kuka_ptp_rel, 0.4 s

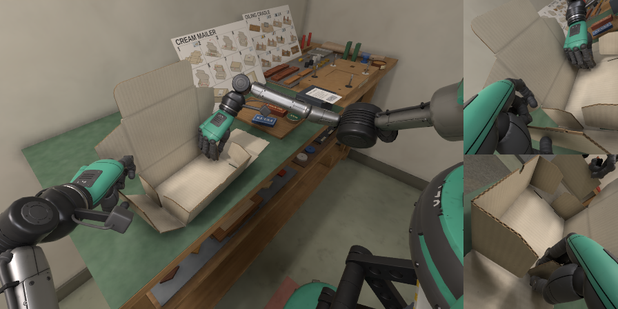R joints 51 18 -27 71 68 -83 -69, 580 -98 18, 13 6 -99, 4 100 6, 0, tips 18 41 123, 20 55 125, 4 52 126, -12 52 121, -27 50 109. L joints 39 41 -20 93 86 -62 -39, 572 176 110, 20 -34 -92, -54 75 -39, 30, tips 16 -16 107, 16 -78 107, 6 -44 75, -10 -40 66, -22 -39 60. Torso joints 249. Base. Camera 213 290 477, 47 -60 -65, -79 -61 -1

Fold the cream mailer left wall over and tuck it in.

L: PTP_REL {A1 6.03, A2 -4.92, A3 -4.58, A4 -0.94, A5 0.29, A6 -4.52, A7 -5.14}
L: GRIP(29.1)
